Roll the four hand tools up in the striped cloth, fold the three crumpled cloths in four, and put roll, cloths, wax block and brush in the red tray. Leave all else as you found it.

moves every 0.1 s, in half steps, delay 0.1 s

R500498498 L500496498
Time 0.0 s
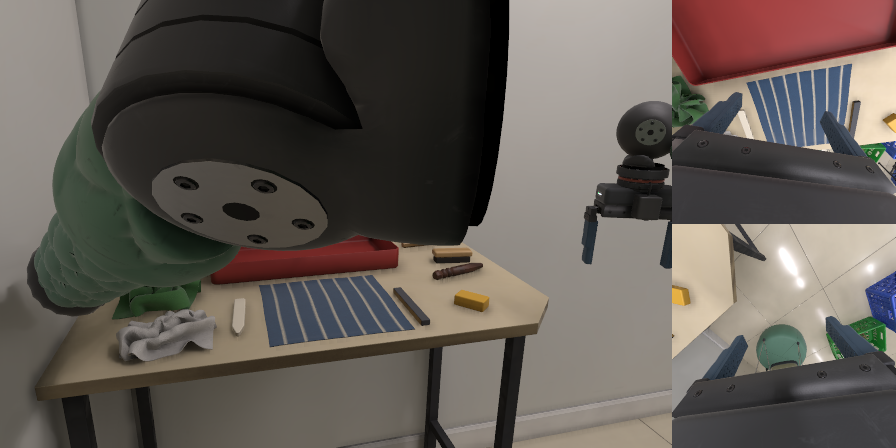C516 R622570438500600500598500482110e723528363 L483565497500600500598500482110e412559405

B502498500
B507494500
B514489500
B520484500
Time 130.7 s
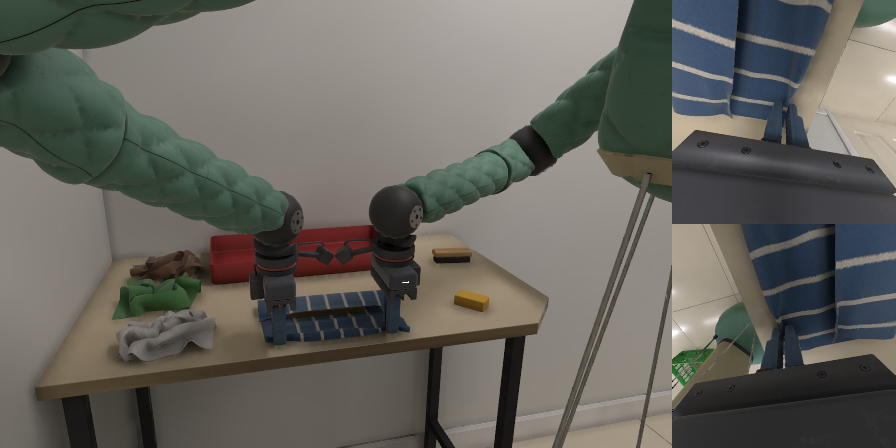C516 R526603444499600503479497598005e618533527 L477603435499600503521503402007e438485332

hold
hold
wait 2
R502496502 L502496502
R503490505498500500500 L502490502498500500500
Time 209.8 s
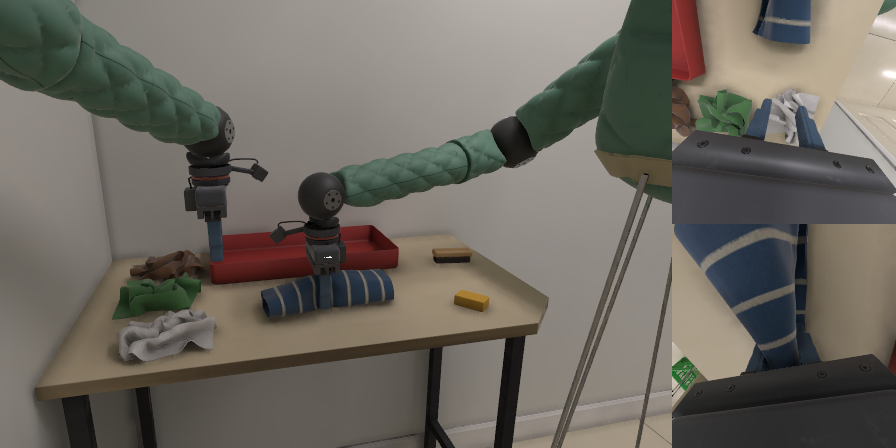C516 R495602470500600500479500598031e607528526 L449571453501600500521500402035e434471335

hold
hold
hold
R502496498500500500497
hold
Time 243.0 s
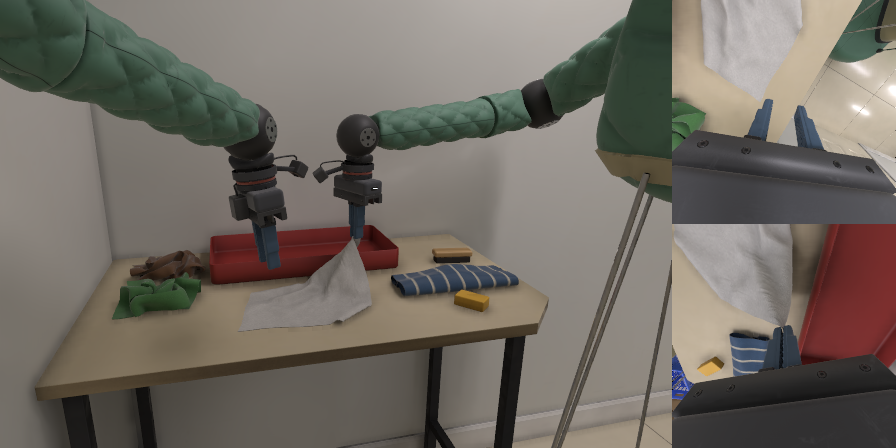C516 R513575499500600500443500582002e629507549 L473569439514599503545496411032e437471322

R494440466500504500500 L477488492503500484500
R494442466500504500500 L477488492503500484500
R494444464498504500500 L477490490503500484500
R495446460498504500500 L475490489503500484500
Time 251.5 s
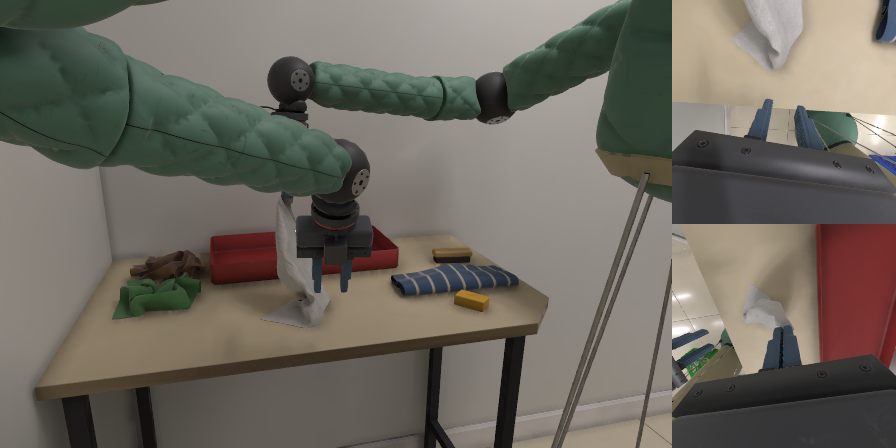C516 R477548481494600495478504597002e595503536 L498577432495593537600502509032e443482308

R497456483494534501500 L482490487520494502500
R497456483494534499500 L482490485520494502500
R497456483494532499500 L482490485518492503500
R497456483494534501500 L482492485518492503500
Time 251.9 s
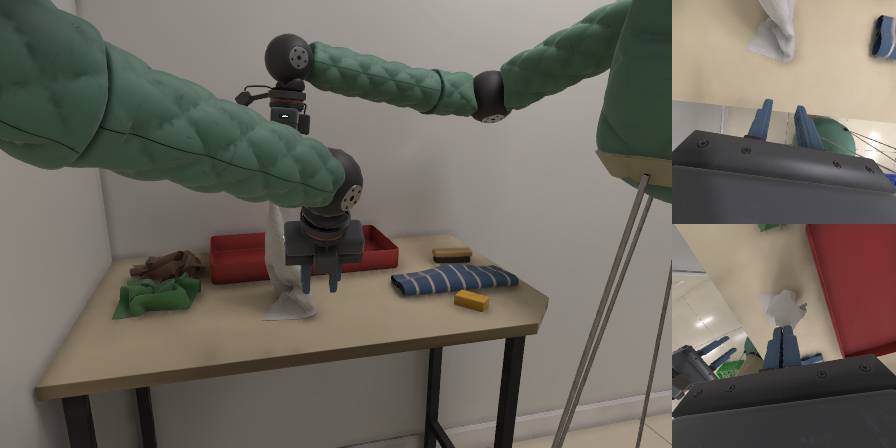C516 R476538477492599492504509600002e593503535 L494576429491586550599501515032e447479297

R497458483494534501500 L484492487518494501500
R497456485494534501500 L482490487518494501500
R497456485494532499500 L488492490514496501500
R497456483494534499500 L492494490510496502500
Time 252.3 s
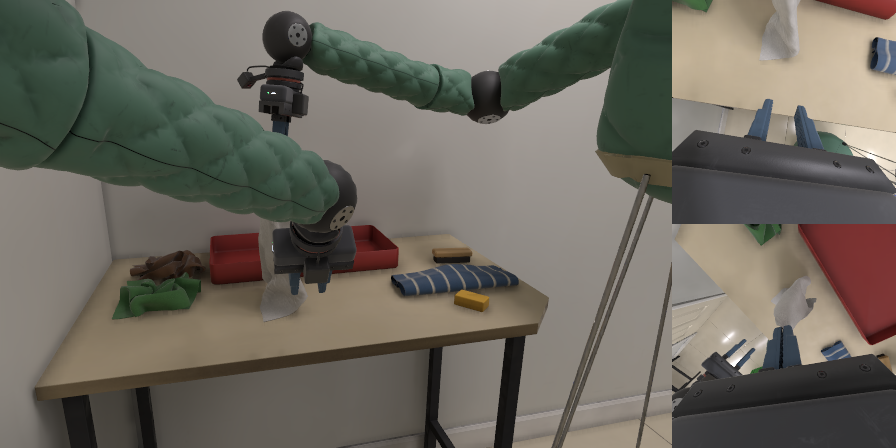C516 R474529474489599490529513595002e591503533 L489574426488579560598500520032e450475289

R497458483494532501500 L497496495506498501500
R497458483494532501500
R497456485494534499500
R497458485496532499500
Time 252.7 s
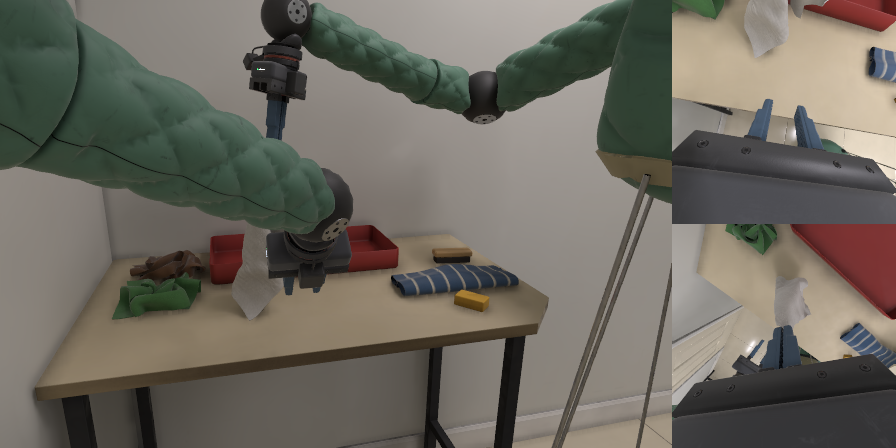C516 R473520470487598488552517583002e588503531 L488574425487577563598500521032e451475288

R499464486496526501500
R500474490496520501500 L504496499
R503486496e489492496
R504494499e492492499
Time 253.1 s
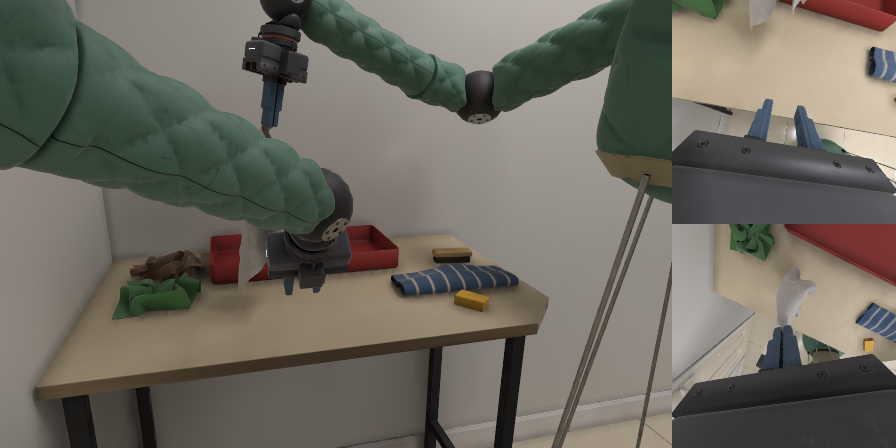C516 R472514467485598487566520572002e586503530 L488574425487577563598500521032e451475288

hold
hold
hold
hold
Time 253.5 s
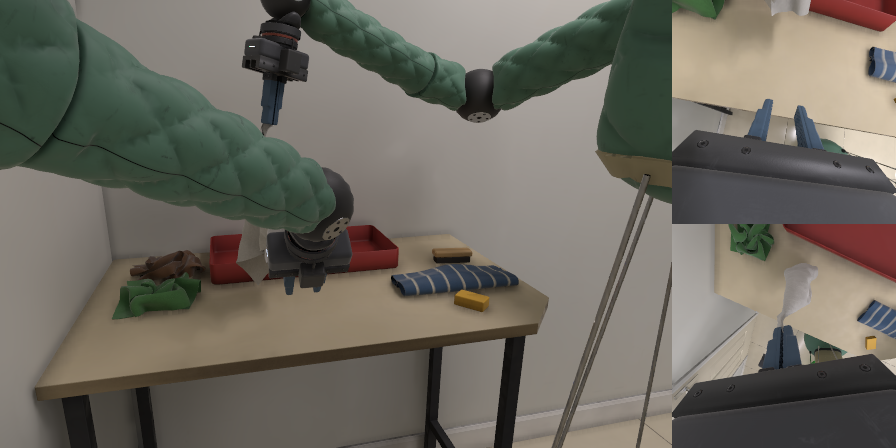C516 R472514467485598487566520572002e586502530 L488574425487577563598500521032e451475288

hold
hold
hold
hold
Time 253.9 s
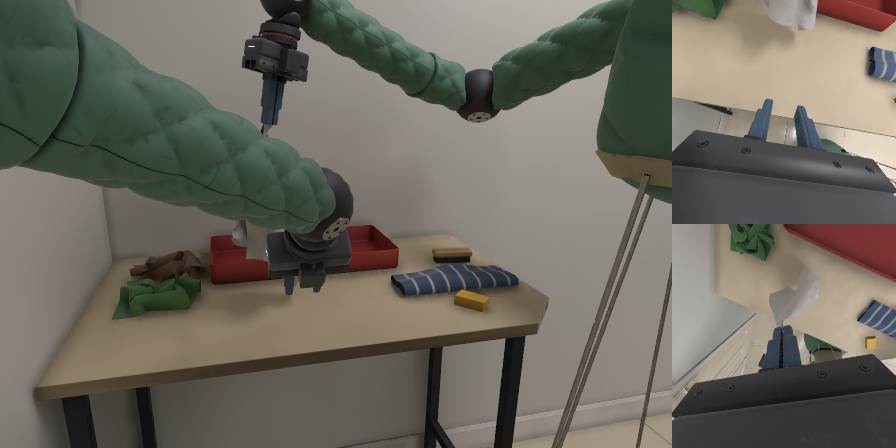C516 R472514467485598488566520572002e586502530 L488574425487577563598500521032e451475288

hold
hold
hold
hold
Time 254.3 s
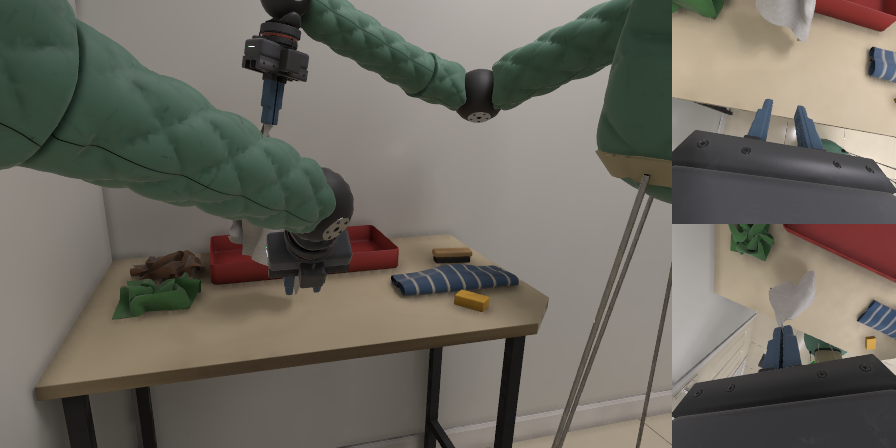C516 R472514467485598487566520572002e586502530 L488574425487577563598500521032e451475288

hold
hold
hold
hold
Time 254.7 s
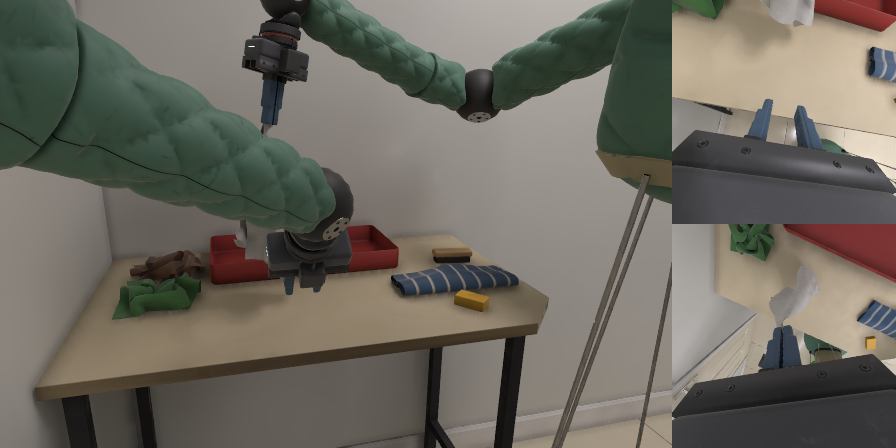C516 R472514467485598488566520572002e586502530 L488574425487577563598500521032e451475288

hold
hold
hold
hold
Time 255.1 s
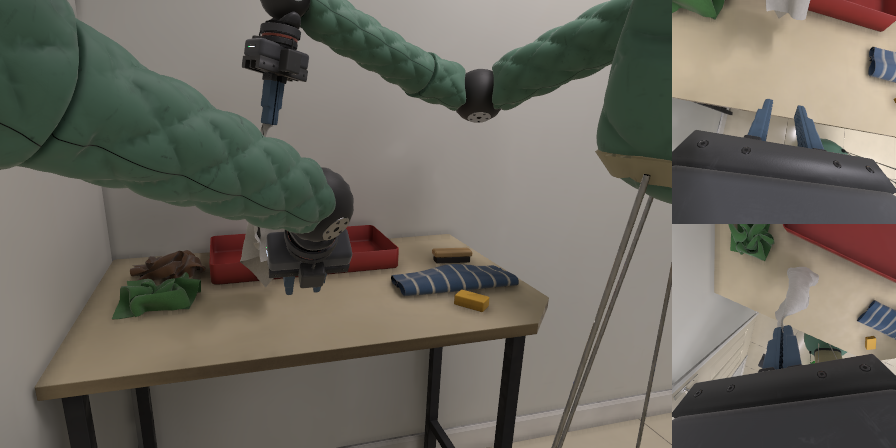C516 R472514467485598487566520572002e586502530 L488574425487577563598500521032e451475288

hold
hold
hold
hold
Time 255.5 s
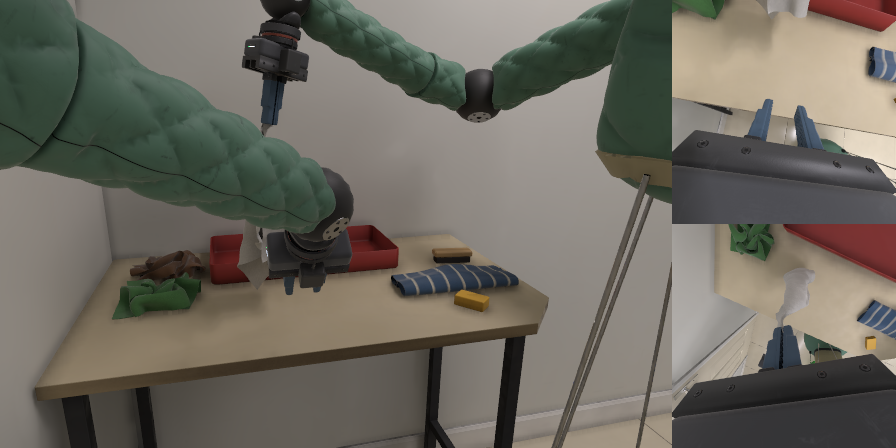C516 R472514467485598487566520572002e586502530 L488574425487577563598500521032e451475288

hold
hold
hold
hold
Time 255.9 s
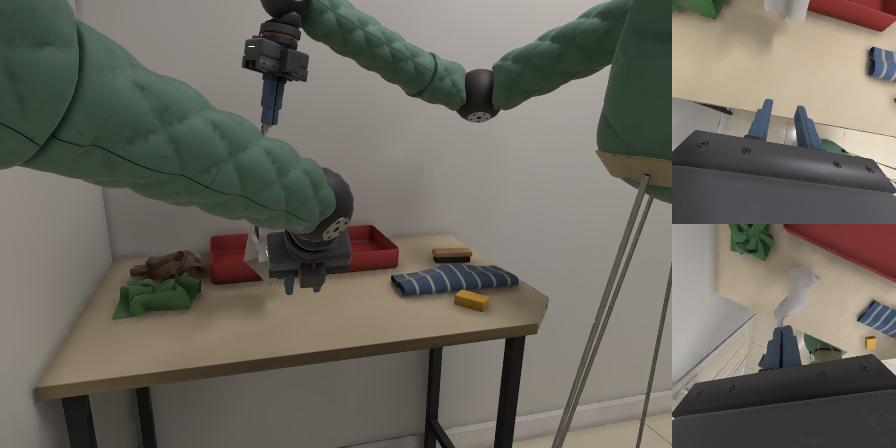C516 R472514467485598487566520572002e586502530 L488574425487577563598500521032e451475288

hold
hold
hold
hold
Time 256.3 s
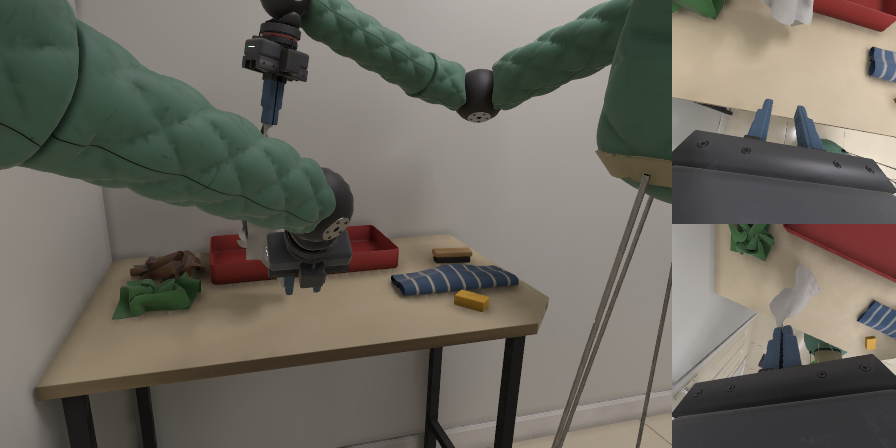C516 R472514467485598487566520572002e586502530 L488574425487577563598500521032e451475288

hold
hold
hold
hold
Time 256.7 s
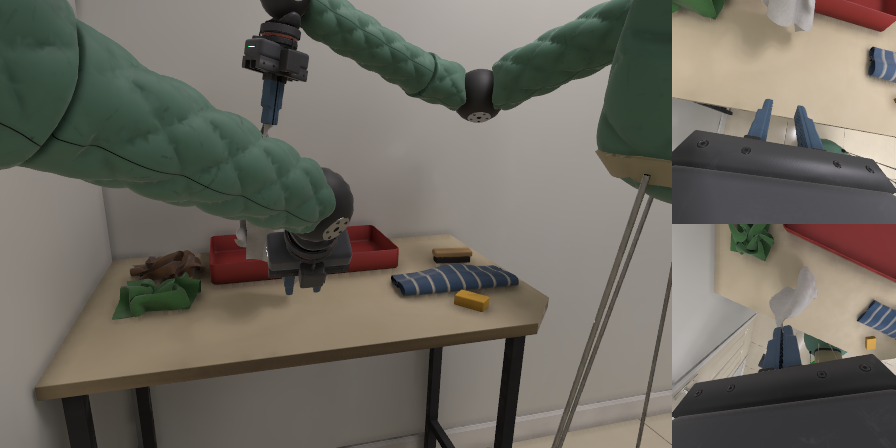C516 R472514467485598487566520572002e586502530 L488574425487577563598500521032e451475288

hold
hold
hold
hold
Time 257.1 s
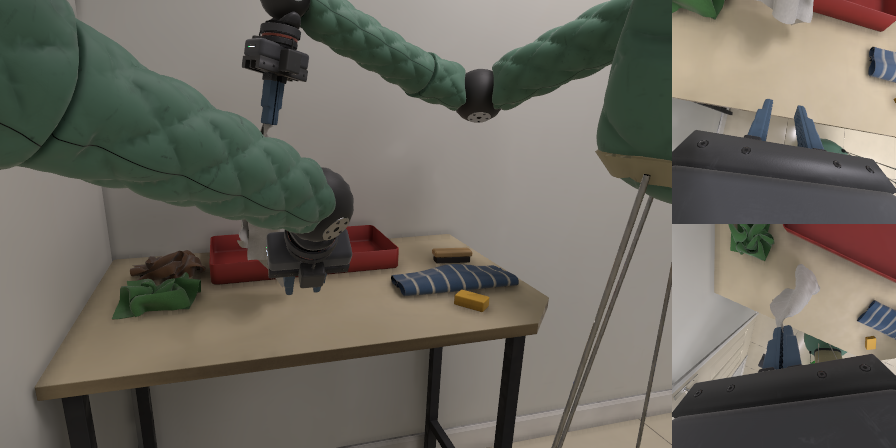C516 R472514467485598487566520572002e586502530 L488574425487577563598500521032e451475288

hold
hold
hold
hold
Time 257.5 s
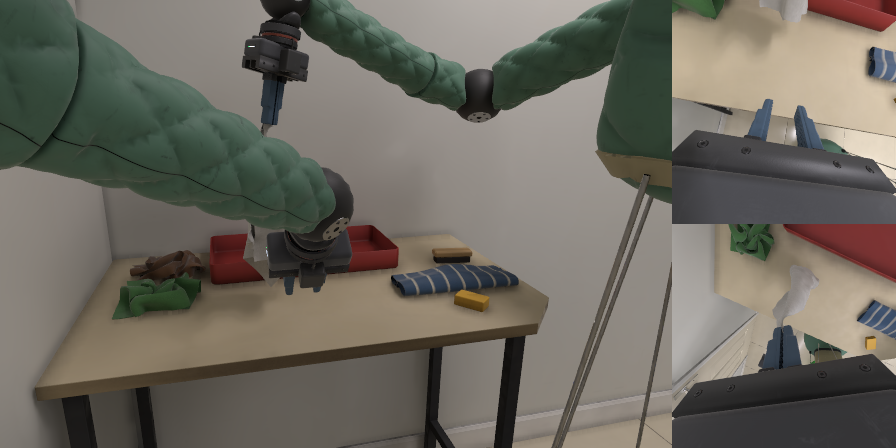C516 R472514467485598487566520572002e586502530 L488574425487577563598500521032e451475288

hold
hold
hold
L493496505504502501500
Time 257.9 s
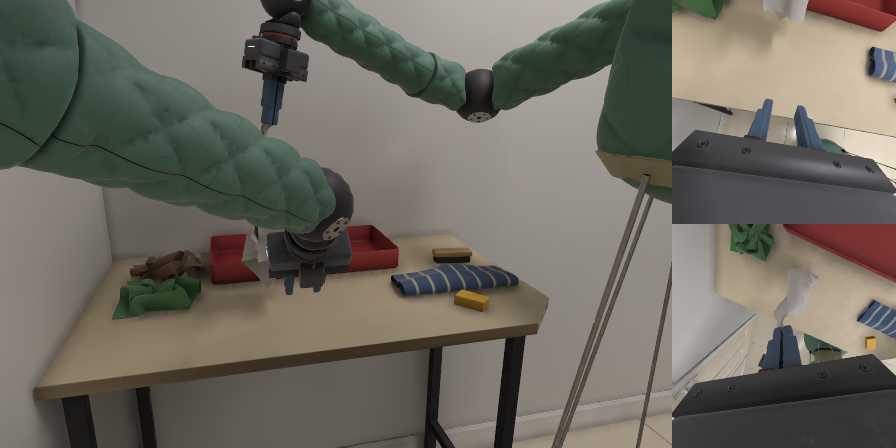C516 R472514467485598487566520572002e586502530 L488574425487577563598500521032e451475288

L482492511510504502504
L470490519514508502500
L461488523518510503507
L459486527520510502500e498490500
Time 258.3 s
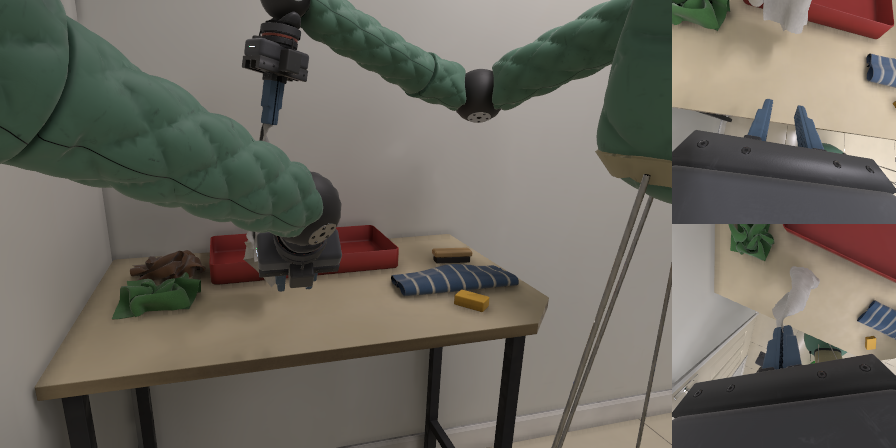C516 R472514467485598487566520572002e586502530 L483573428489571569599499516039e451473286

L457484527520510502503
L457484525520510502500
L457484525522512504503
L459484525522512504500
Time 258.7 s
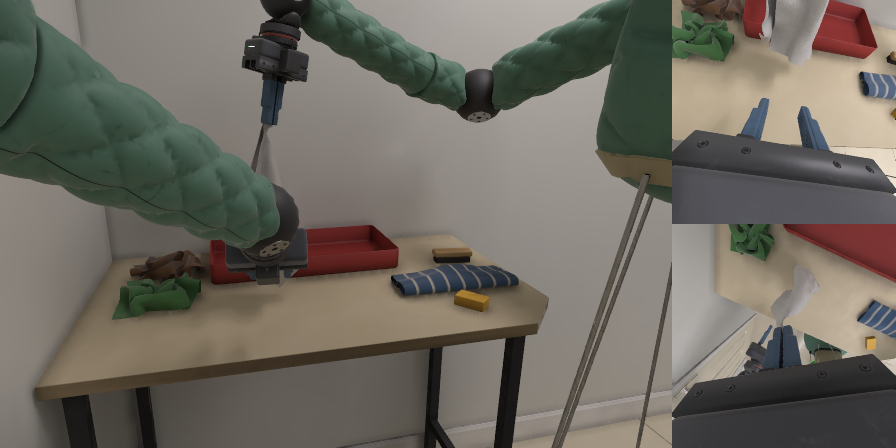C516 R472514467485598487566520572002e586502530 L473570434494560580600499508045e452472285

L459486523520510502500
L468488519516508501500
L479490513512506502500
L489492506
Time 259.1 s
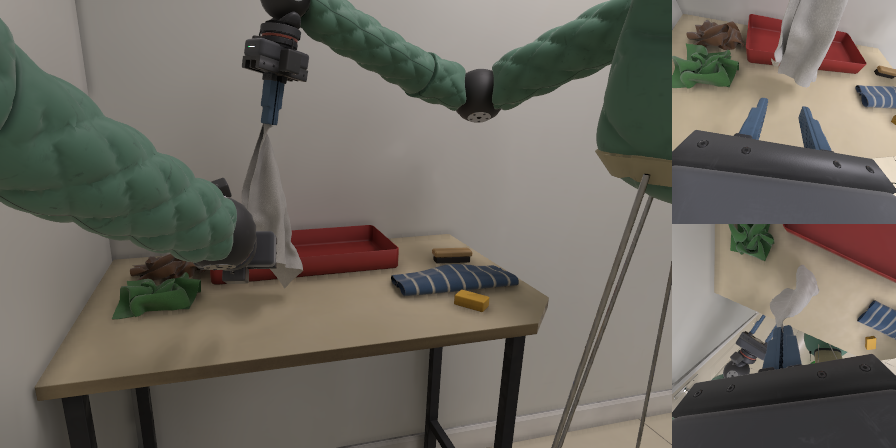C516 R472514467485598487566520572002e586502530 L464568439500548588600500501045e454476283

hold
hold
hold
L504498501
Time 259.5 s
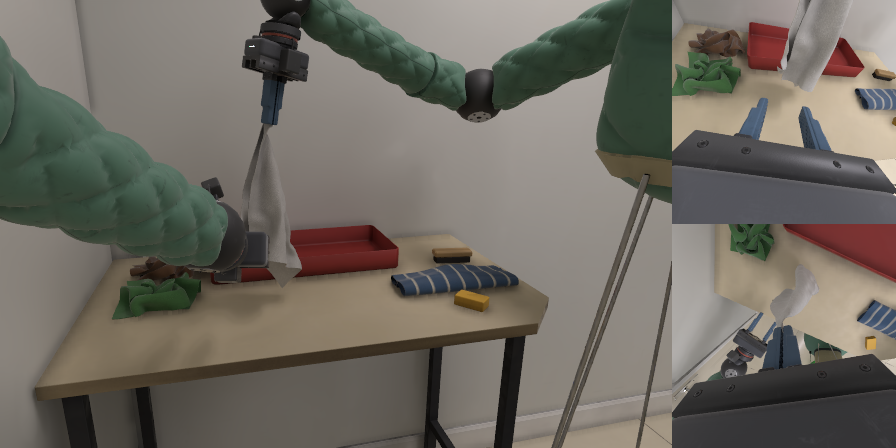C516 R472514467485598487566520572002e586502530 L463567439500547588600500500045e454477283

hold
L504498501
hold
hold
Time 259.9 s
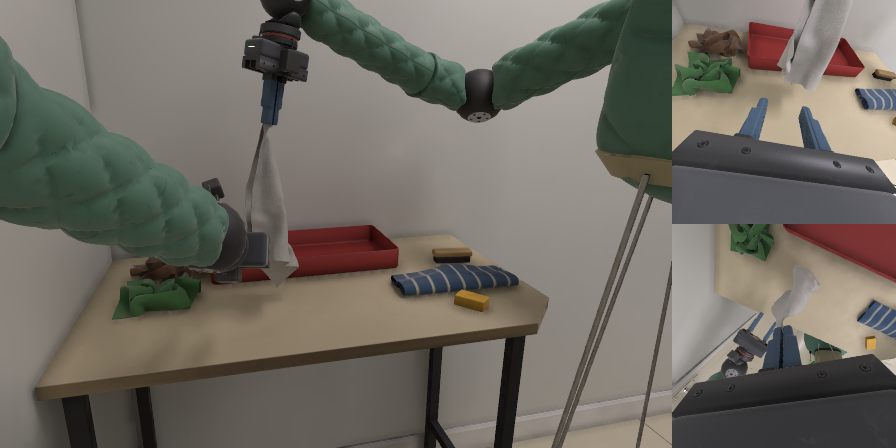C516 R472514467485598487566520572002e586502530 L463568439500547588600500500045e454477283

hold
hold
hold
hold
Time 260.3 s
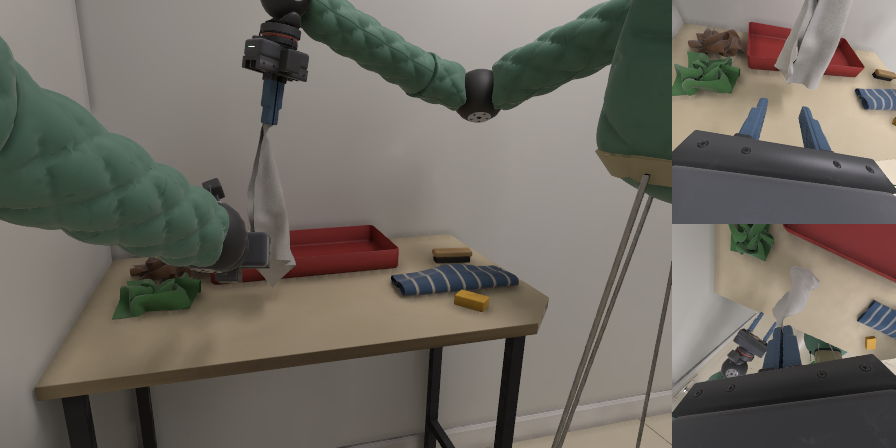C516 R472514467485598487566520572002e586502530 L463568439500547588600500500045e454477283

hold
hold
L501488514500500500496
L500478533500500500491
L499474538
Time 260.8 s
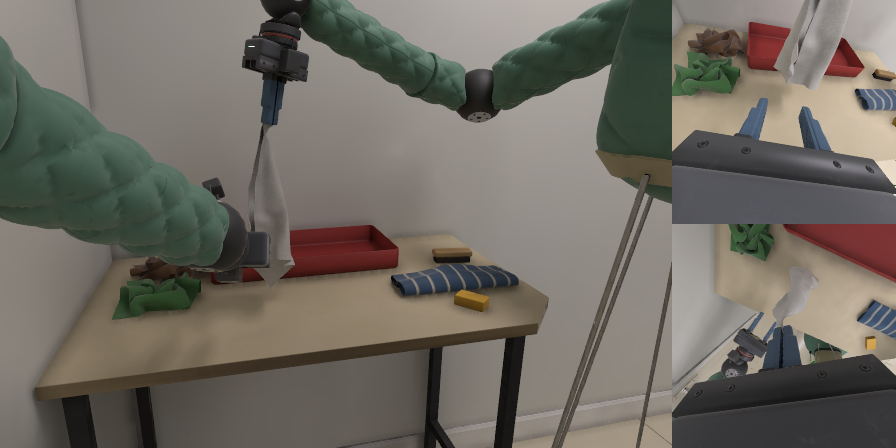C516 R472514467485598488566520572002e586502530 L463566442500547588600500500039e452477285

L498476536
L499486530
L502496525500500500495
L504502521
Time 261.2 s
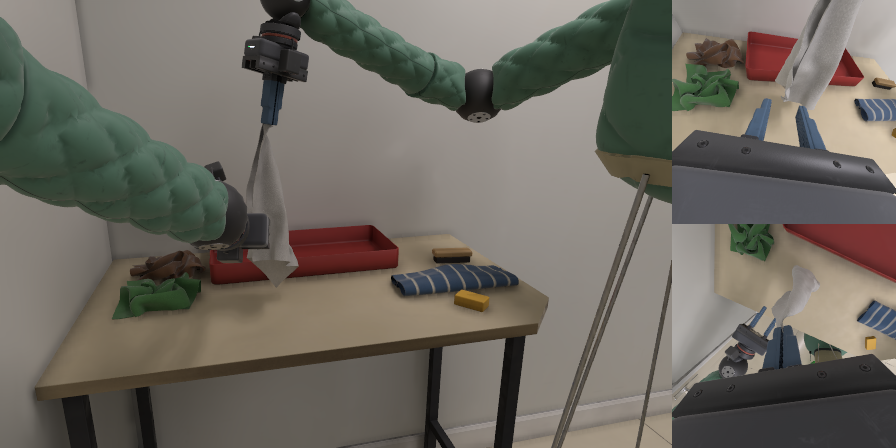C516 R472514468485598487566520572002e586502530 L462563449500547588600500500030e449477291

L502502521500500500497
L502504523
L504504521500500500472
L503500515
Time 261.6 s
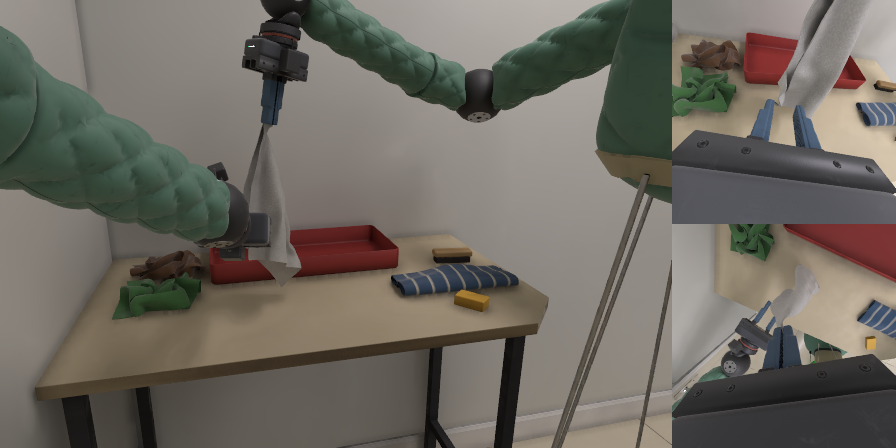C516 R472514467485598488566520572002e586502530 L462564454500547588600499500018e448479296

L501498504
hold
hold
hold
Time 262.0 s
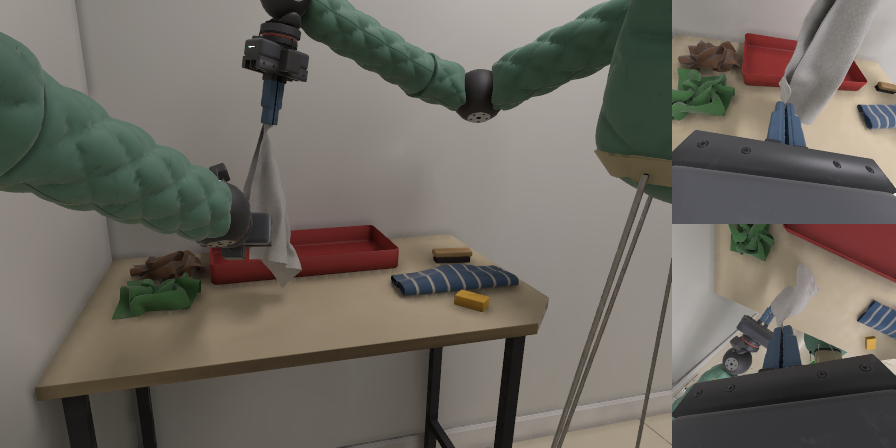C516 R472514467485598487566520572002e586502530 L462565455500547588600500500002e448480296

hold
hold
hold
hold
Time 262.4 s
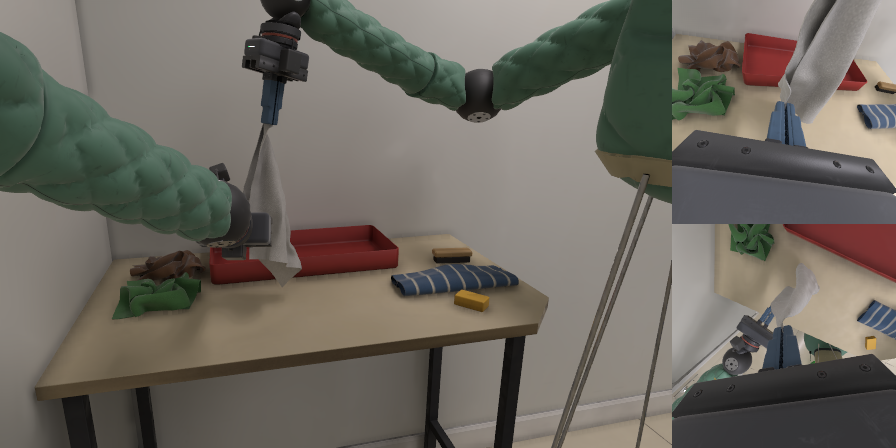C516 R472514467485598487566520572002e586502530 L462565455500547588600500500002e448480296

hold
hold
hold
hold
R515494497502498500500 L507494497495504503500
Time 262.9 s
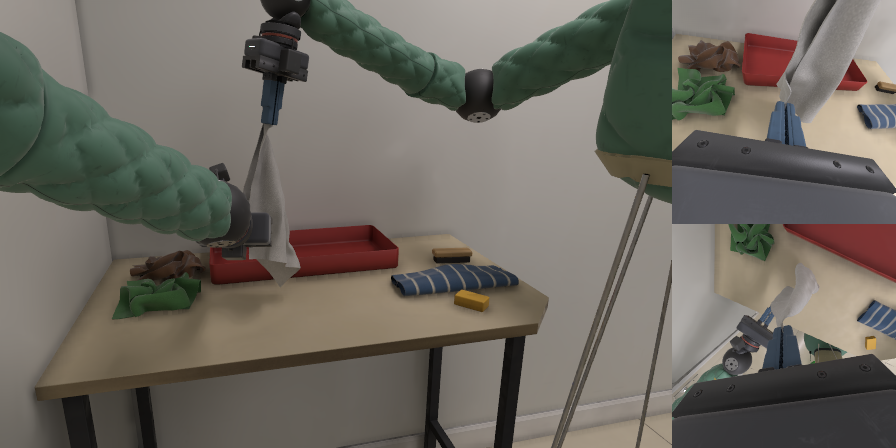C516 R472514467485598487566520572002e586502530 L462565455500547588600500500002e448480296

R526492492502494500500 L508490491493510507500
R530492491500492500500e505492507 L508486489493512507500
R530494491500492498500e506482513 L510486488491510506500
R528494491500492498500e505476515 L510486488491510506500
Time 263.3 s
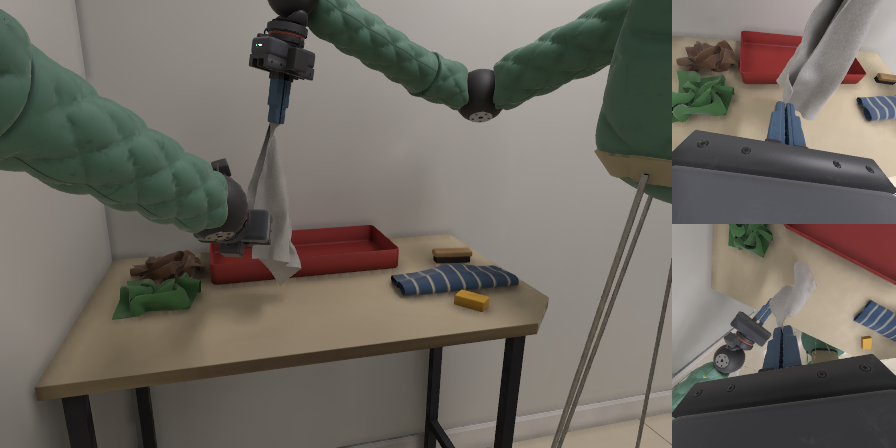C516 R476514466485598488563519575002e588502532 L463564454503550586600503494002e446474298

R528494491500492500500e505476515 L508488489491512504500
R528494491500492500500 L508488489491512504500
R526494492500492500500 L510488490491512506500e486460524
R528494493500492498500 L510486490493510507500e488462524
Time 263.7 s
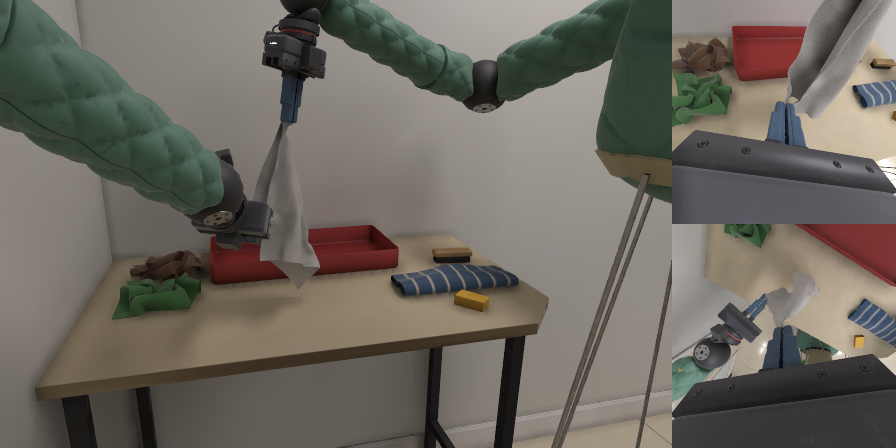C516 R482513464487598487558518579002e591497536 L464561451509557582599507485002e442461301

R528496493500492498500 L510488490493510505500e484454530
R528496491502492500500 L510486490491512506500e483448536
R528496491502492500500 L510488490491512506500e483446540
R528494491500492500500e500498500 L510486490491512506500e484442542
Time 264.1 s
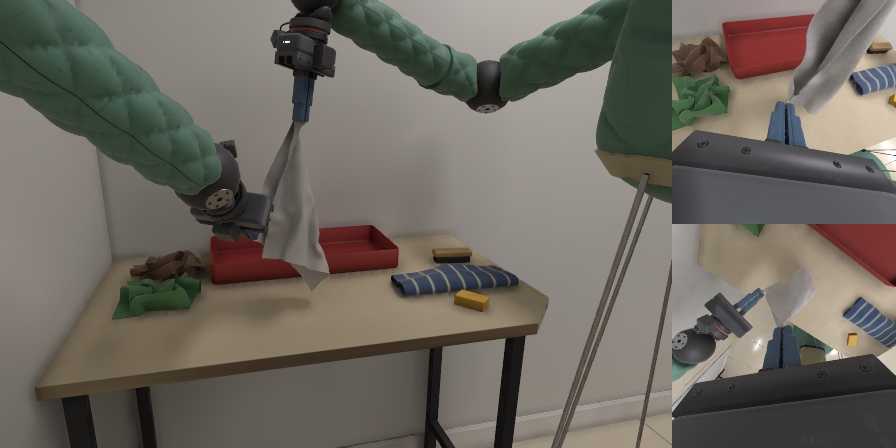C516 R488513463488598488553517583002e594497538 L466559449513562577597510476002e440451305

R528496491500492500500e504504503 L510486490491510506500
R528498491500492500500e503498505 L508488489491508506500e488460530
R526498490500492498500e504486509 L508488491493510507500e495478517
R524496492500492498500e503480509 L510488492493510505500e496490509
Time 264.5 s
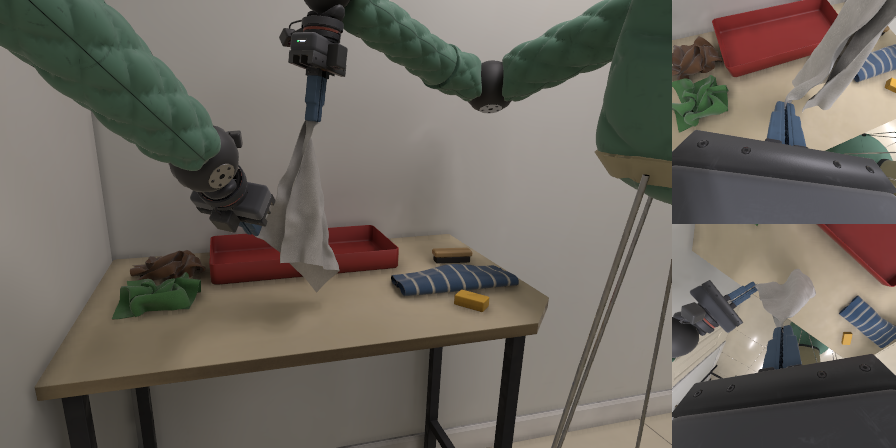C516 R493513461489599487548517586002e596496540 L467556447515568572594513468002e440443307

R524496490500492500500e504480511 L512488490493510505500e494490511
R528498489502492500500e506482511 L514488488491512506500e495482517
R539500489502488500500e511492508 L517484487488516508500e496476520
R548502484500484498500 L521478484484520509500e495472517
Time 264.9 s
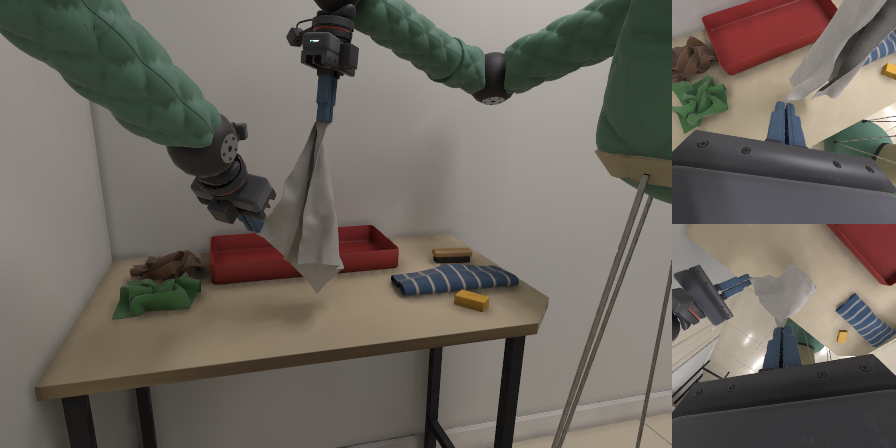C516 R498513459490599488543515589002e598492543 L469554444518573566590514460002e440442305

R552504481500484498500 L524476480482524511500e497482516
R550504481502484498500 L524476482484524511500e498494510
R548506480502482498500 L522476482484522511500e499502508
R549508478502482498500 L522476480483522513500e498504510
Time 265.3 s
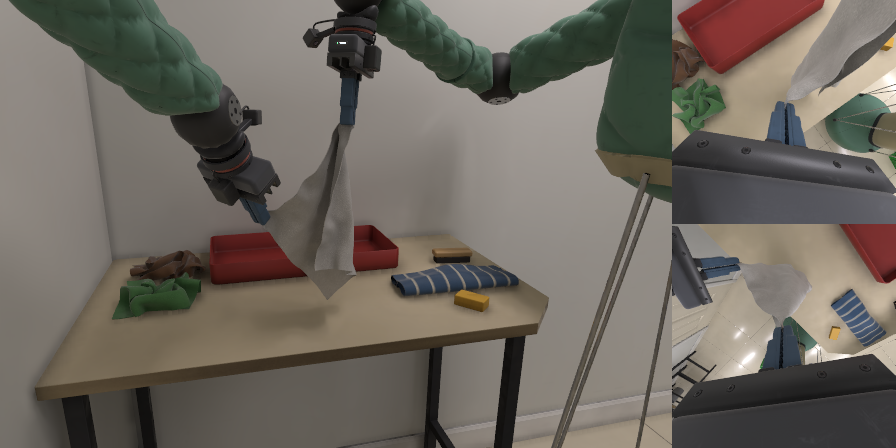C516 R509514455493599488531514594002e602493544 L473549440522582553581515443002e441440303

R547510478500484498500 L524478480483522513500e496506511
R548512480500484500500 L524478480482522511500e494504513
R546512480502484500500 L524478482482522511500e492502521
R546516480502482498500 L525480484484522511500e492504523
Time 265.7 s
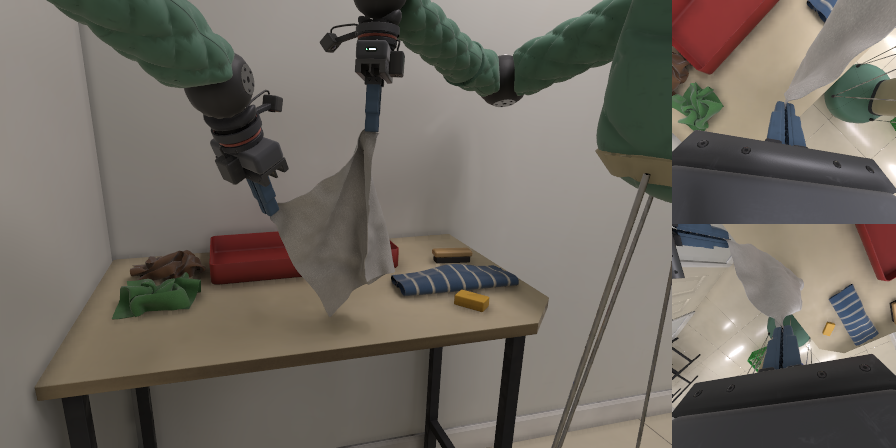C516 R519517450495599488519513597002e606495545 L477545436522590538569514428002e441441304

R544516480500482498500 L526480482484522511500e492506523
R542516479500484498500 L526480482484522511500e491506527
R545518478502484498500 L526480482483522513500e489506526
R543518477502484498500 L528482481481522513500e488510532
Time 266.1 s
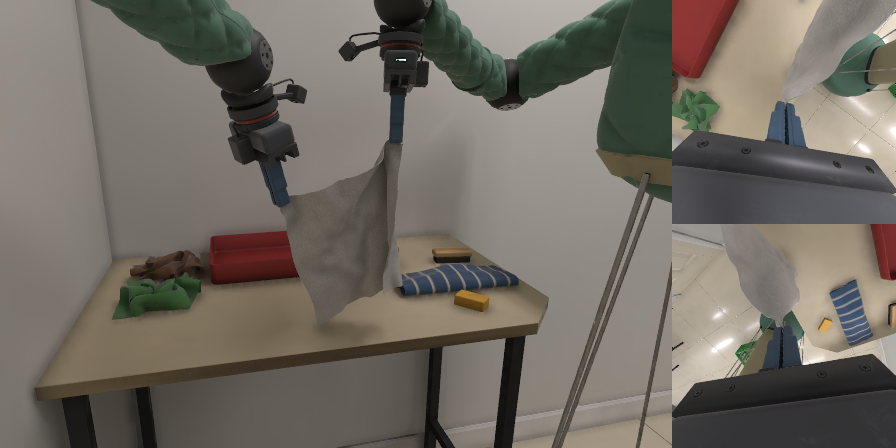C516 R528521446498599488506512599002e608497545 L482541432519596523554510417002e440443307

R541518477502482500500 L529480483484522511500e488502534
R543522477502482500500 L529482485484522511500e486494542
R540522479502484498500 L529482485484522511500
R538524478500484498500 L531482483482522511500
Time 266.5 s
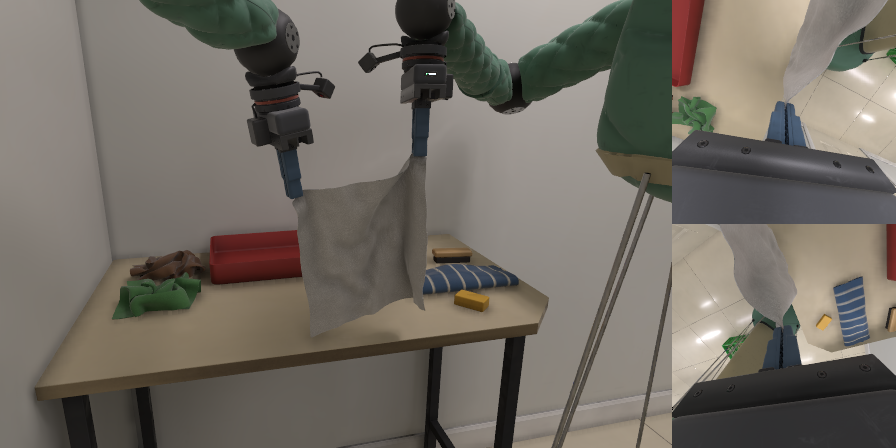C516 R537526441499599490494510599002e609500545 L487537428512599508539503408002e437442314

R539522477500482498500 L531482483481522513500
R536520478502484498500 L531482485484520511500
R528516483502488500500 L524486488488516508500
R519510487500492500500 L518490491491512506500
